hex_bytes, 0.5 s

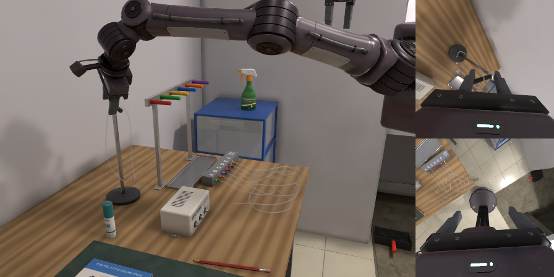R 424 56 1204, 0 100 0, 74 0 67, 110. L -266 229 915, -30 80 52, -40 -61 69, 44. Base. Camera 1402, -1 34 94, 100 2 0

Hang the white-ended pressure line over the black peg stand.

7FE7FF8008008008000008676974578067F97F9458800800800
